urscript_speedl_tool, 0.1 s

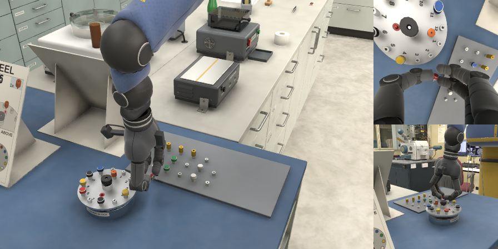R -91 603 698, 5 98 18, 22 -19 96, 5, tips 0 -15 159, 15 10 160, -15 14 161. Base. Camera 659, 0 55 84, 100 0 0

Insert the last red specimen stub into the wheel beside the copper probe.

speedl(in_tool([0.001, 0.001, -0.019, 0.07, -0.16, 0.97]), a=5)
rq_move(251)
set_thumb([0.000, 0.000, 0.000])
set_index([0.000, 0.000, 0.000])
set_middle([0.000, 0.000, 0.000])
set_base([0.000, 0.000, 0.00])
